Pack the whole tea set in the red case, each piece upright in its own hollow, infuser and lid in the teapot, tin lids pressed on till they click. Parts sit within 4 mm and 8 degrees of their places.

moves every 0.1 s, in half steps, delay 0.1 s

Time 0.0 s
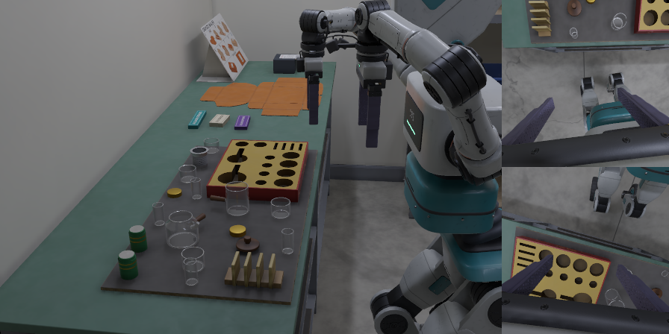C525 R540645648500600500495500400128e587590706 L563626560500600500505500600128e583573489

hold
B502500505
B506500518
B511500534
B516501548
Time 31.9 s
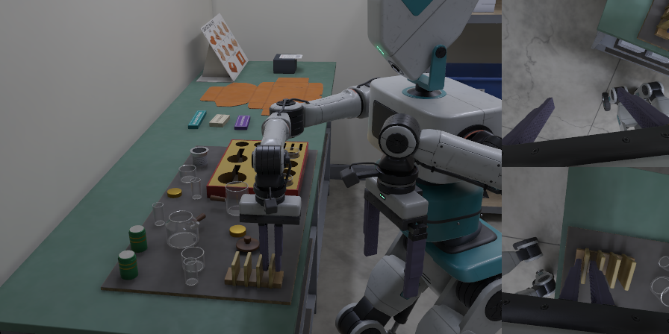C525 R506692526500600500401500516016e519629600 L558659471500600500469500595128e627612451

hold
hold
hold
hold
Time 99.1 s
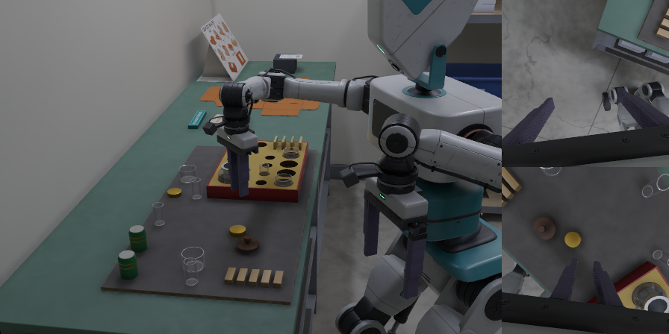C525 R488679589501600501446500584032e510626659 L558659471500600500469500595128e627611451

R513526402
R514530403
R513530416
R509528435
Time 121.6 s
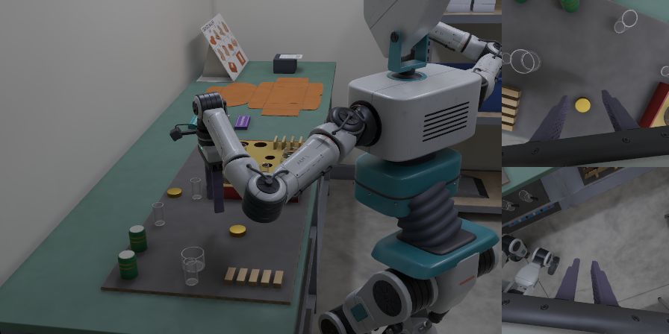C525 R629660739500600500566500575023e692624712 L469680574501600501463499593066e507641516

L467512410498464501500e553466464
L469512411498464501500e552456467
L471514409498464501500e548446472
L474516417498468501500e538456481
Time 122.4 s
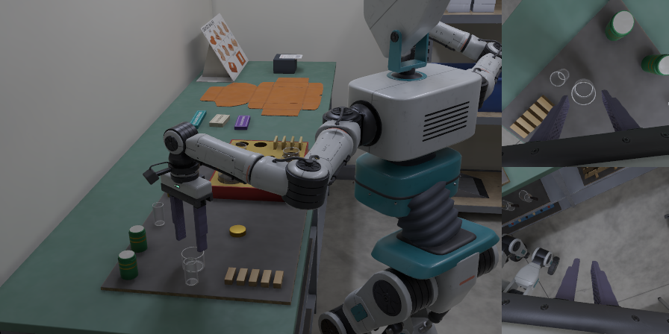C525 R629661739500600500566500575023e692624712 L459686544501600500428500570066e523629507

L500500500
hold
L501514502
L504540502
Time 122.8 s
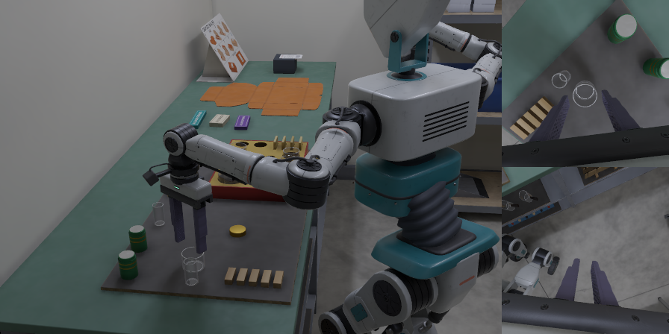C525 R629660739500600500566500575023e692624712 L459686544500600500428500569066e523629507

L504546502
L503532501
L500516500
hold
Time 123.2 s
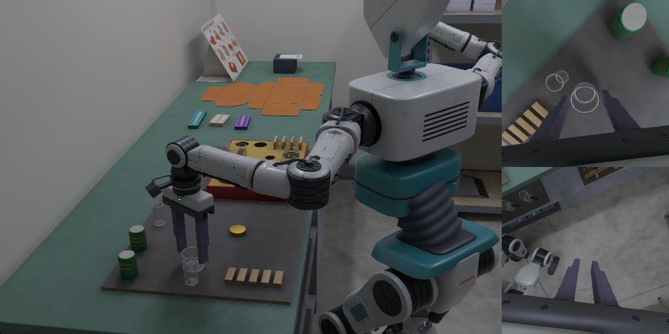C525 R629660739500600500566500575023e692624712 L459694544500600500428500569066e524630506

L500500500
L500500500500500500483
hold
L500500500
hold
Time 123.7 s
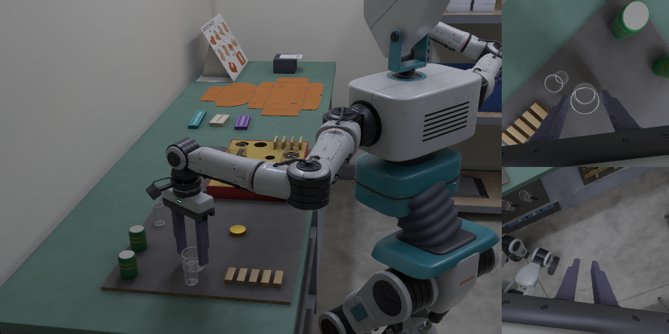C525 R629660739500600500566500575023e692624712 L459695544500600500428500569052e524630506

hold
hold
L503480508500500500496e497502499
L507462519e494500502
L516458551e484498505
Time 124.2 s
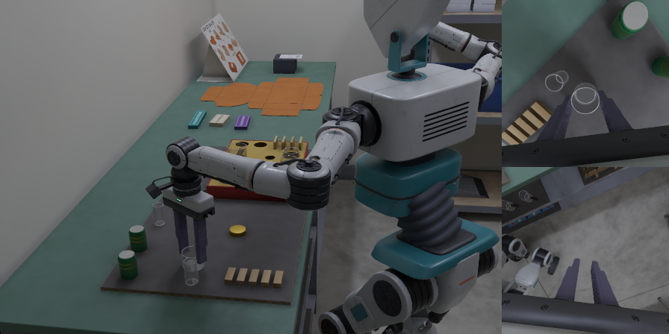C525 R629660739500600500566500575023e692624712 L460690546500600500428500569052e523630506

L525464581e470498509
L531470594e459498517
L536474598502500499500e455500519
L539478599
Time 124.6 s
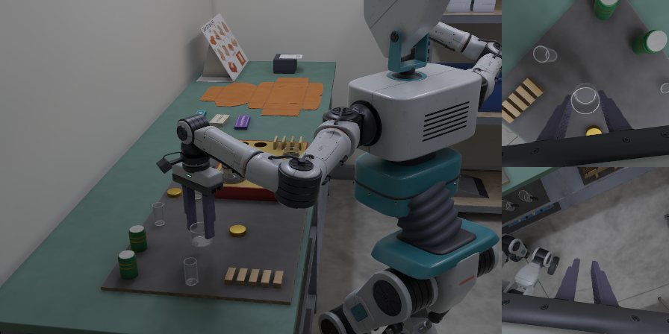C525 R629661739500600500566500575023e692624712 L466684563500600499428500569052e515629510

L539478599
L542480596
L545482597
L547482596
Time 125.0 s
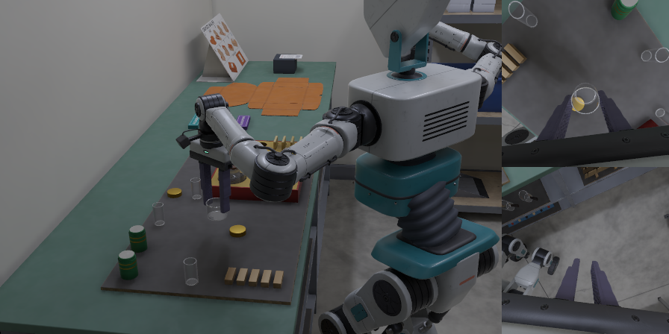C525 R629660739500600500566500575023e692624712 L475679585499600499428500569052e502628519

L550480594
L552482593
L554484593
L556486592
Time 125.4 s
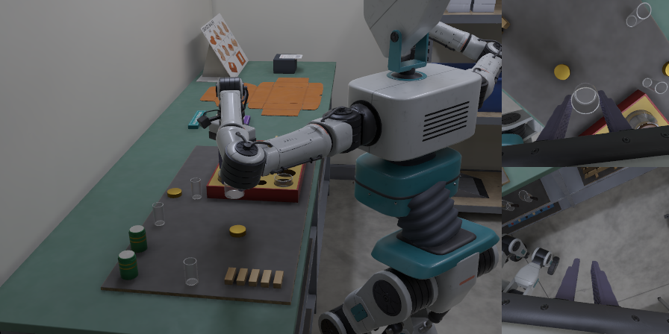C525 R629660739500600500566500575023e692624712 L488675608499600500428500569052e486628536

L558486588
L560486587e455492609
L563486588e464484615
L565488587e474484616
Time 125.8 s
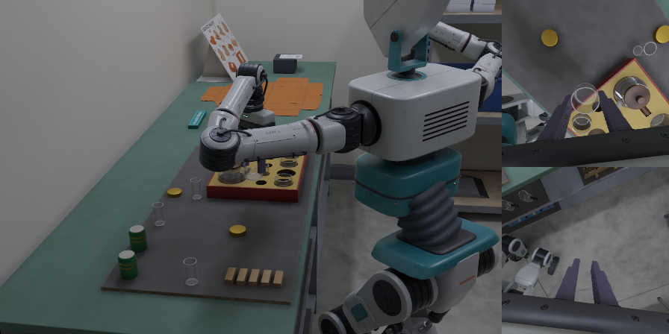C525 R628660739500600500566500575023e692623712 L502671628499600499428500569052e475626562

L567494583
L566504579
L562516572
L550534556
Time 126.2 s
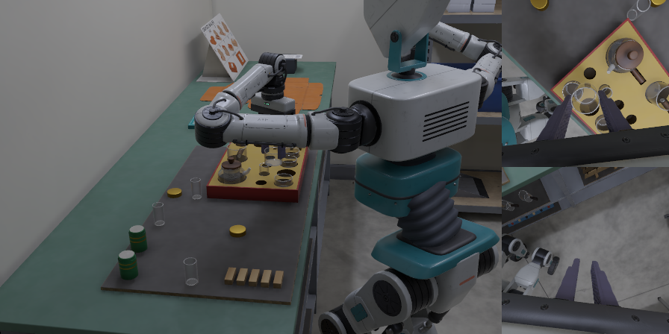C525 R629660739500600500566500575023e692624712 L515672644499600499428500569052e474624588

L534546538
L516538518
L503526505
L500518500
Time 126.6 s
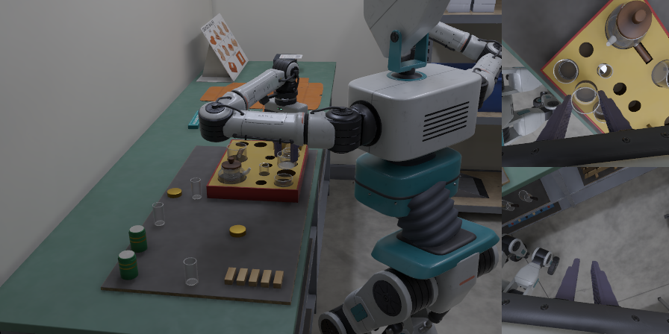C525 R628660739500600500566500575023e692624712 L521680651500600500428500569052e475628594

L500514500
hold
hold
hold
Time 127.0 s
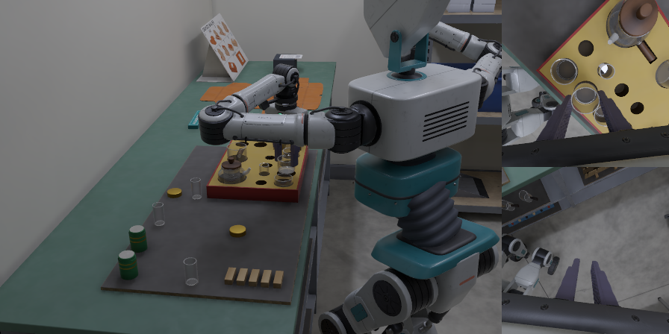C525 R629660739500600500566500575023e692624712 L521682651500600500428500569052e474629594

L500506500
L499512503
L499516503
L500518500
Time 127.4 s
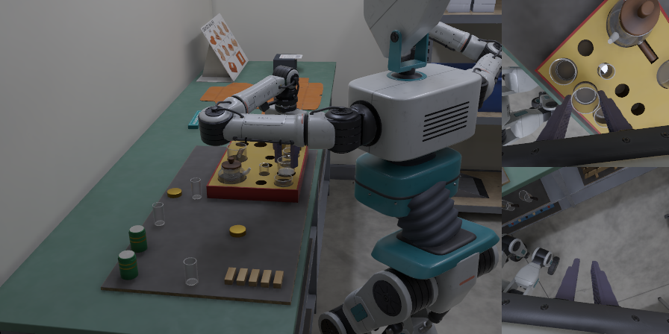C525 R629660739500600500566500575023e692624712 L521685651500600500428500569052e474630594

L502522499
L500524500
L500520500
L500514500
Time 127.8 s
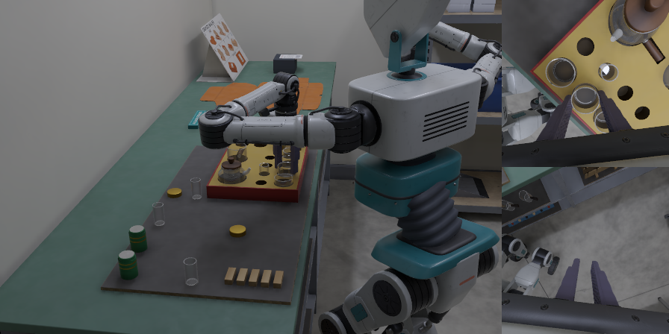C525 R629660739500600500566500575023e692624712 L521689651500600500428500569052e474632593

hold
L500502500
hold
hold
L500502500500500500510
L500502500500500500509
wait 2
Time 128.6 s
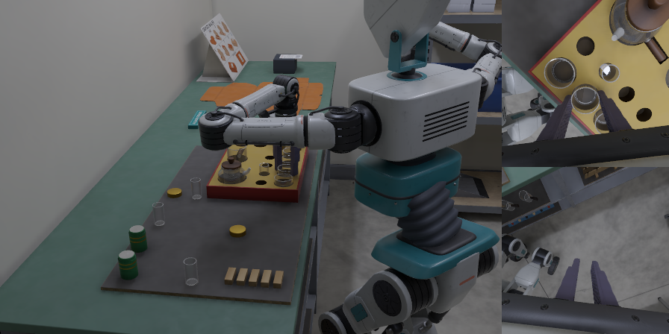C525 R629660739500600500566500575023e692624712 L521690651500600500428500569061e474633593

hold
hold
L500486500
L500464500
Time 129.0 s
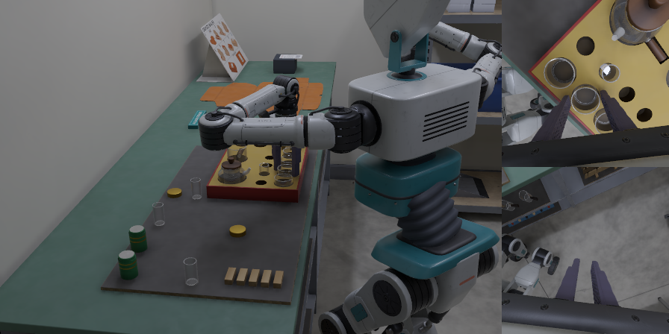C525 R629660739500600500566500575023e692624712 L521689651500600500428500569061e474632593

Re498500501 L492448498500502500500e500470496
L478440495500506500500
L456442490500512500500
L430452483500518500500
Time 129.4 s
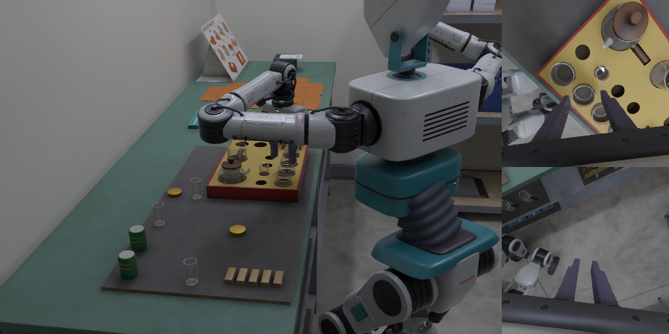C525 R629660739500600500566500575023e692624713 L516677650500600500432500573061e474626590

L415460478500522500481
L411466478498524501500
L409470480498526501500
L408476478498526501500
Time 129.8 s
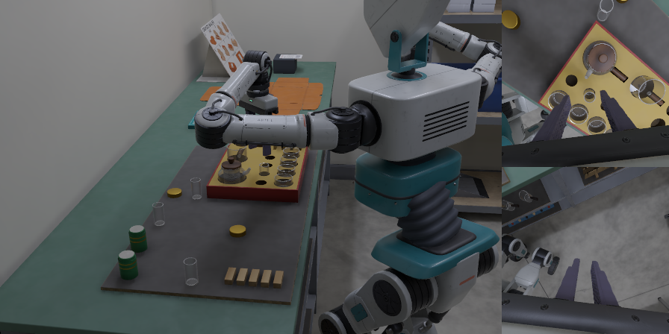C525 R629660739500600500566500575023e692624712 L496669646501600500446500584042e473625578

L407486476498524501500
L405496477501526502500
L408510478501526502500
L414526481499522503500
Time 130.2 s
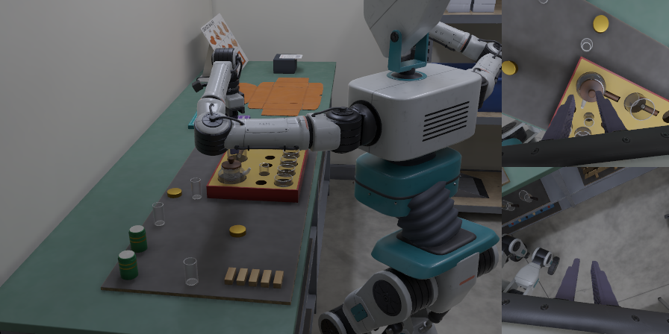C525 R629660739500600500566500575023e692624712 L475667641501600500464500593042e474627570

L420540482499522503500
L420550482499522503500e504506481
L430550483499518503500
L449542487501514502500
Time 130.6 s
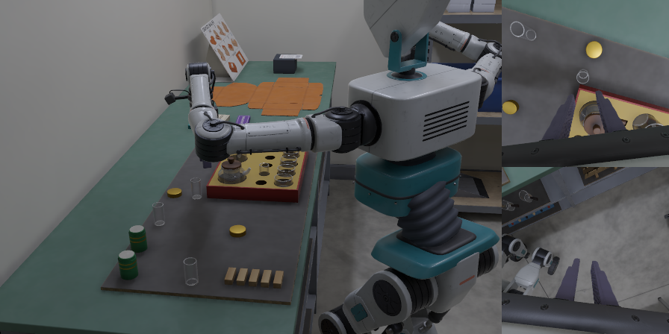C525 R628660739500600500566500575023e692624712 L458677637501600500479500598042e474629566

L470530493501508502500
L487512499
hold
hold
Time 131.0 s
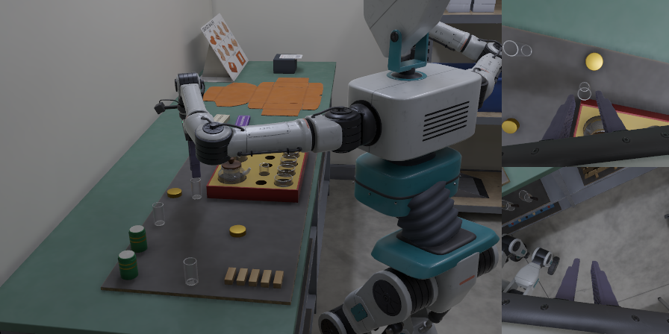C525 R629660739500600500566500575023e692624712 L454681636500600500482500598042e474630565

hold
L500500500500502500500
L500504500
L499518498
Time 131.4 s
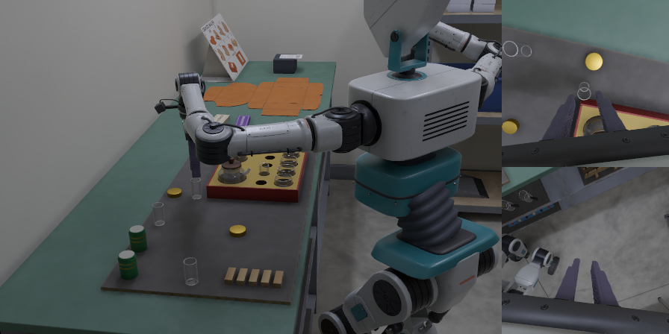C525 R629660739500600500566500575023e692624712 L454681636500600500483500599042e474630565

L497532495
L498540497
L500538500
L500530500
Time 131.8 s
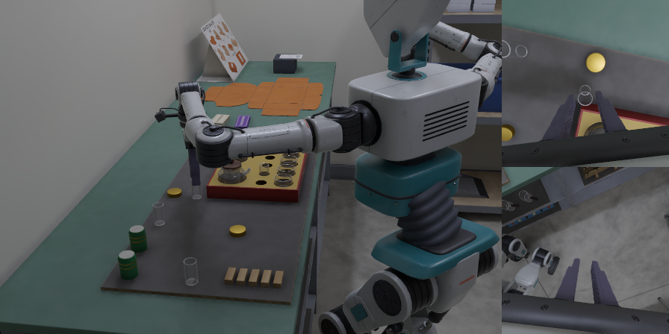C525 R629660739500600500566500575023e692624712 L454689635500600500483500599042e475632564

L500518500
L500508500
hold
hold
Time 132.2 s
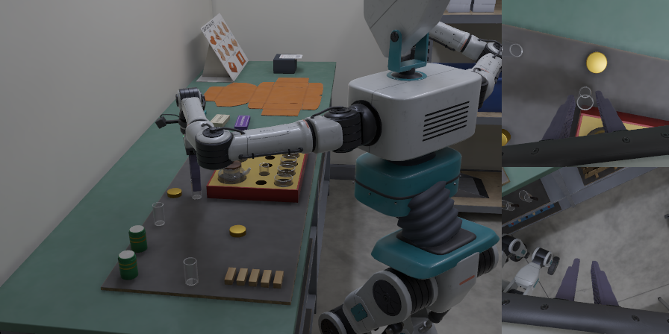C525 R629660739500600500566500575023e692624712 L454692635500600500483500599042e475632563

L500500500500500500482
hold
hold
hold
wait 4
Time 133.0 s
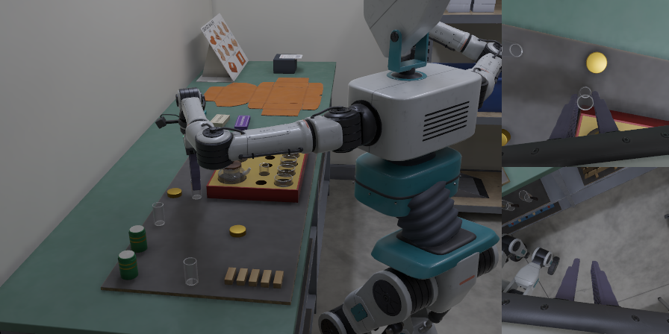C525 R629660739500600500566500575023e692624712 L454692635500600500483500599029e475632563

L501474502
L504446502
L510424508
L520416516
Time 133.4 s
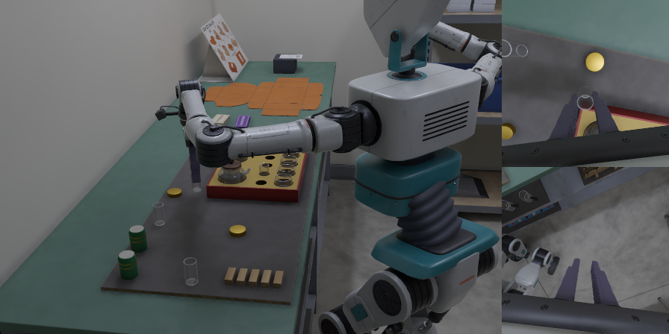C525 R629660739500600500566500575023e692624712 L455681636500600500483500599029e474630565

L536416531
L552422545e496470545
L562430553e498456556
L569440556e502450551
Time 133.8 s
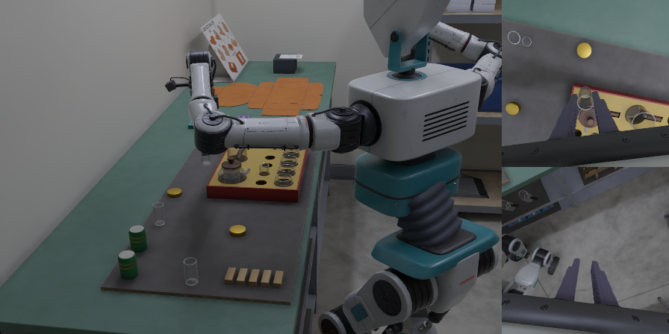C525 R629661739500600500566500575023e692624713 L466664645500600500483500599029e473623575

L571462559e506448546
L573486563e508454547
L574510564e509470551
L577528565e509488558
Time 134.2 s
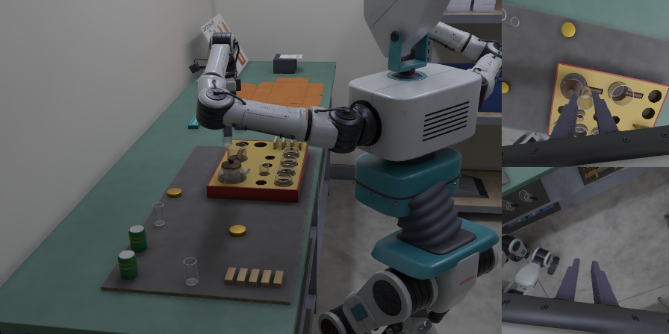C525 R629660739500600500566500575023e692624713 L482660659499600499483500599029e475613587

L578538567e509502563
L578540567e513504565
L577540565
L573544560
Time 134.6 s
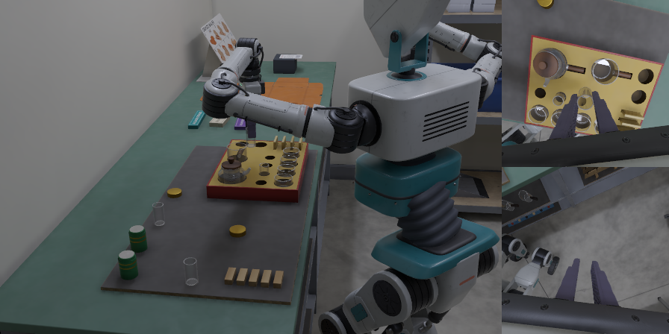C525 R629661739500600500566500575023e692624713 L500669673500600499483501599029e479613603

L562544553
L547542541
L526534522
L506526506
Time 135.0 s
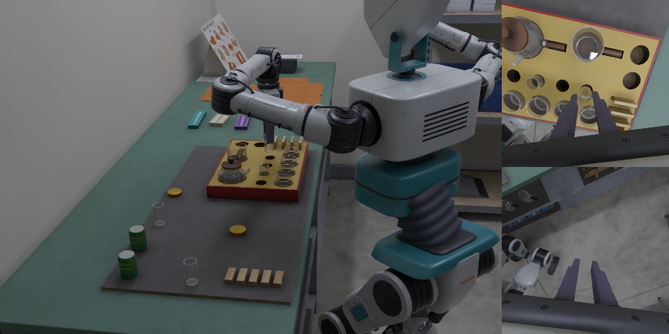C525 R629661739500600500566500575023e692624713 L510678682500600499483500599029e482617613

L500516500
hold
hold
hold
L499504498
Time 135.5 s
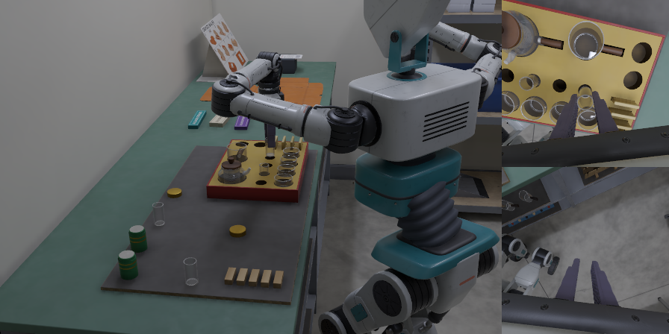C525 R629660739500600500566500575023e692624713 L510680682500600500483500599029e482618613

L499510498
L499516498
L500520500
L500528500
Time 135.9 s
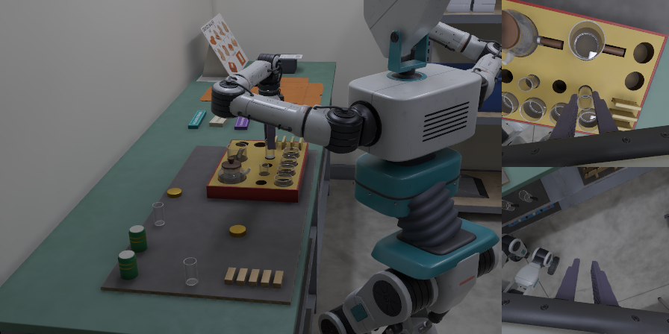C525 R629660739500600500566500575023e692624713 L510682682500600500483500599029e481619612

L500534500
L500526500
L500516500
L500508500
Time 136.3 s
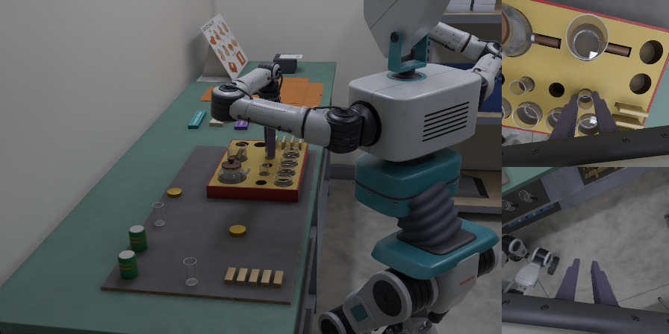C525 R629660739500600500566500575023e692624713 L510689682500600500483500599029e481622612

hold
hold
L500500500500500500510
L500500500500500500508
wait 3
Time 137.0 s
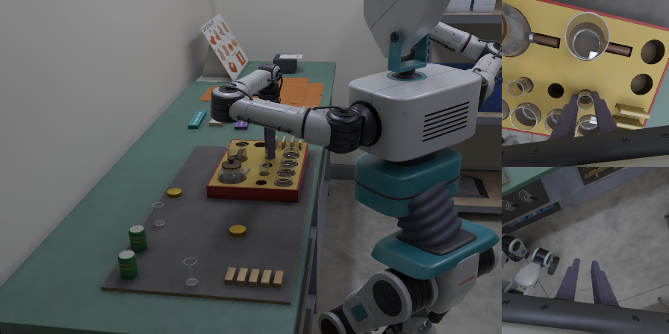C525 R629660739500600500566500575023e692624713 L510689682500600500483500599037e481622612

hold
L500486500
L500462500
L493446493
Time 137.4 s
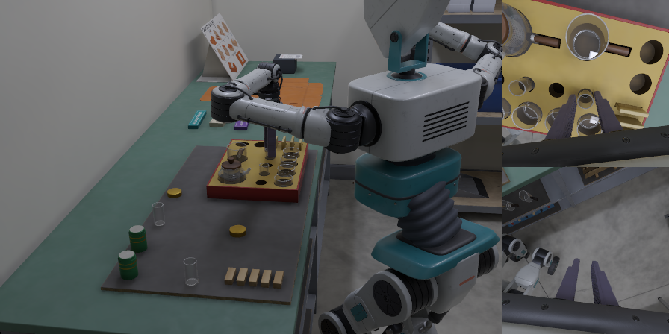C525 R629660739500600500566500575023e692624713 L510683682500600500483500599037e481620612

L480444480
L463448460e486474455
L445456440
L435462427
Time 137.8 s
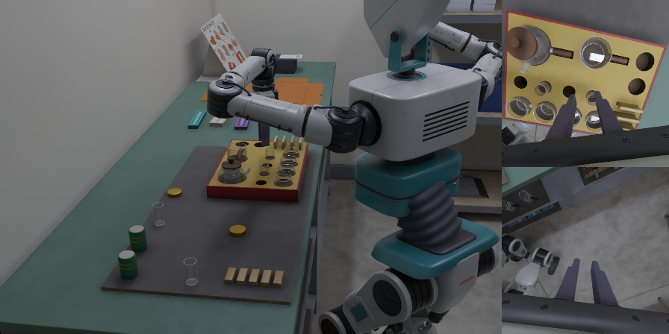C525 R629660739500600500566500575023e692624713 L500673671500600501483499599037e478615602

L431466425
L431470425498500501505
L431476425
L429484425
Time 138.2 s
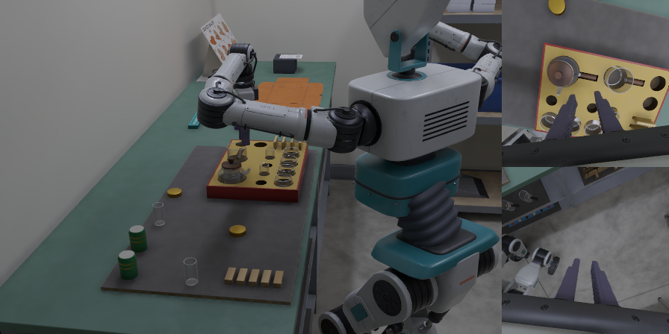C525 R629660739500600500566500575023e692624712 L486667657500600501483499599037e474616584

L427492423
L427500423e503508427
L427508423
L429514422
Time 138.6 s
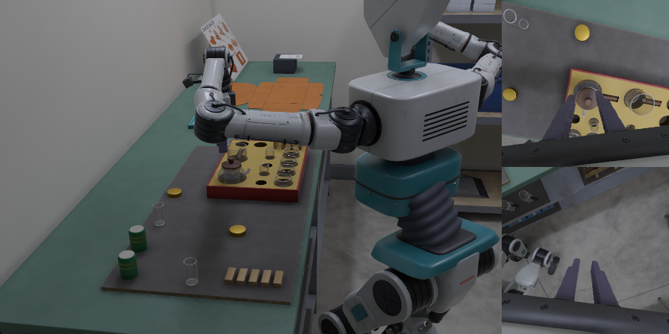C525 R629660739500600500566500575023e692624712 L468667637500600501483499599042e475619567

L430518423
L429520425
L429522425
L429524425
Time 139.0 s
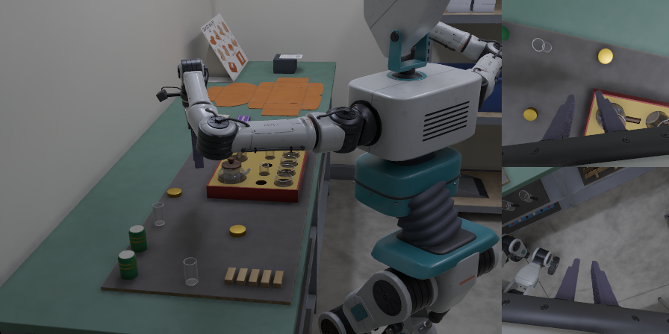C525 R629660739500600500566500575023e692624712 L454671622500600500483500599042e478624554

L429524425
L430526423
L431528425
L439528434
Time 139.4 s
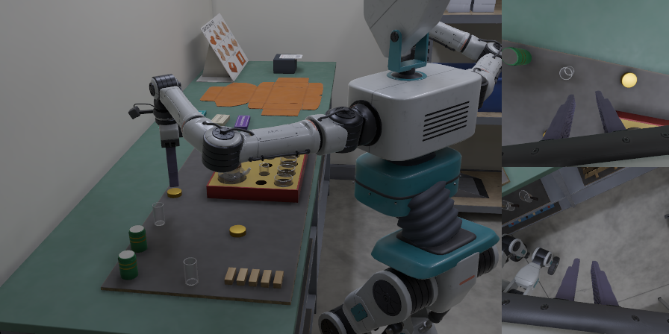C525 R629660739500600500566500575023e692624712 L438677605500600500483500599042e481627546

L452528450
L471522469
hold
L499500498
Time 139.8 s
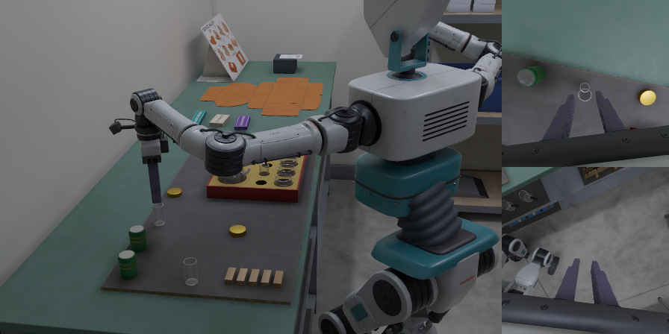C525 R629660739500600500566500575023e692624712 L431681598500600500483500599042e482628544

hold
hold
L501518502
L503534501
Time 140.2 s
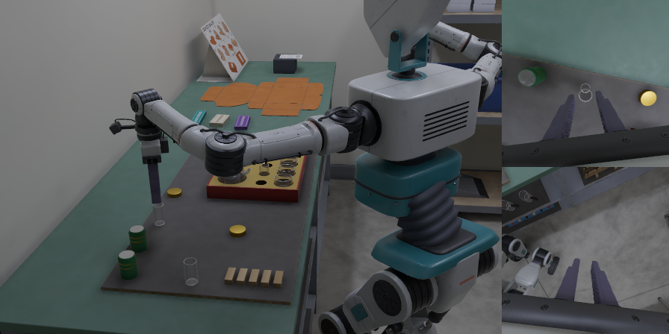C525 R629660739500600500566500575023e692624712 L431684598500600500483500599042e482628543

L503540501
L500538500
L500530500
L500520500
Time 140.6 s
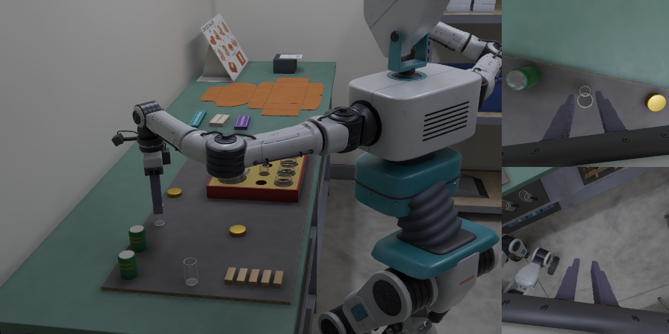C525 R629660739500600500566500575023e692624712 L431691598500600500483500599042e482629543

hold
hold
L500500500500500500483
hold
L500500500
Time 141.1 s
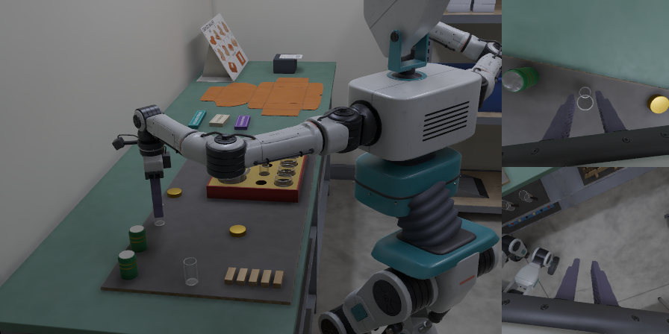C525 R629660739500600500566500575023e692624712 L431692598500600500483500599036e482629543

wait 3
L500500500500500500495
hold
hold
L505478504
L513456513
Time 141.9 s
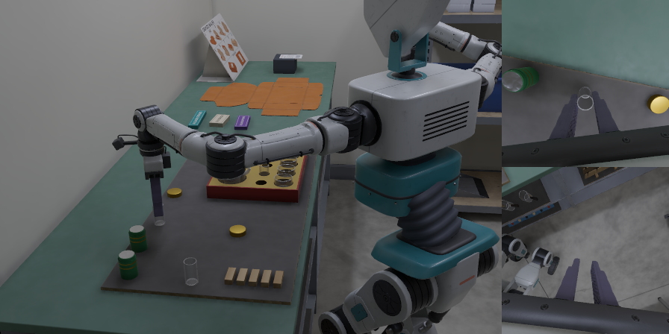C525 R629660739500600500566500575023e692624712 L431692598500600500483500598029e482629543

L535446532
L555444550
L565446561
L568450563501500497500
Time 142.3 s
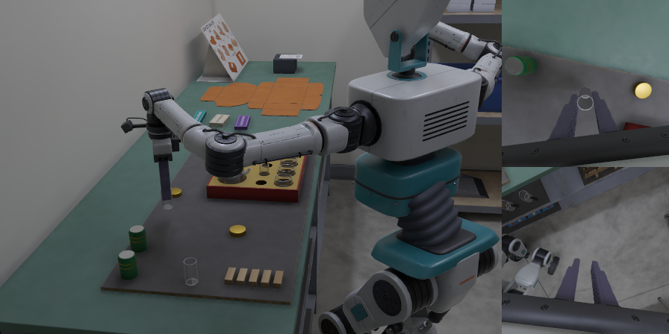C525 R629660739500600500566500575023e692624713 L442678608499600500483500599029e481627545

L569452565e489482531
L571452564e486478537
L572452566e486474542
L572456566e484478550
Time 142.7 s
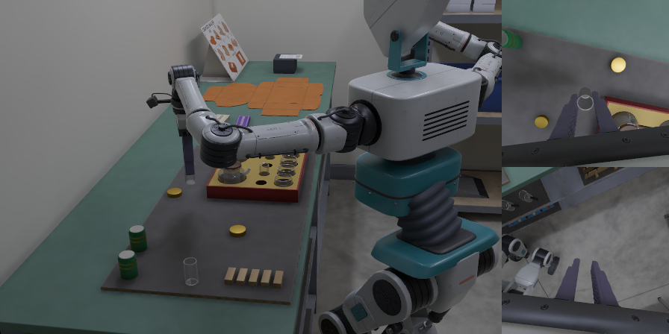C525 R629661739500600500566500575023e692624713 L459667622499600500483500598029e478623553

L571456567e486474556
L571460567
L571468567
L573480567
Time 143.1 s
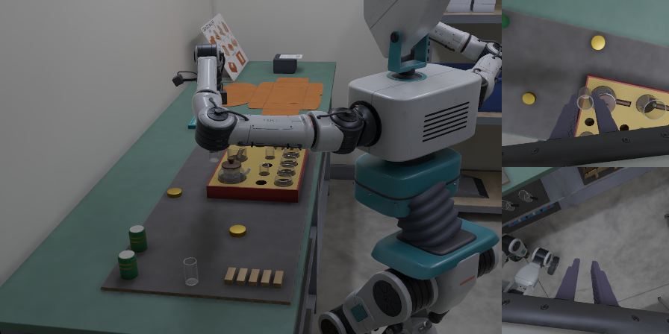C525 R629660739500600500566500575023e692624713 L475658637499600500483500598029e475617567

L573494567
L573506567
L572526566
L568544563e503496564
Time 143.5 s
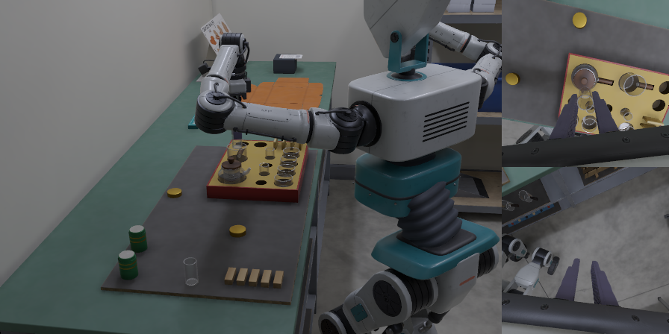C525 R629660739500600500566500575023e691624713 L489659650500600500483500598029e475614582

L565556561e504500559
L562560558
L552558548
L536554534
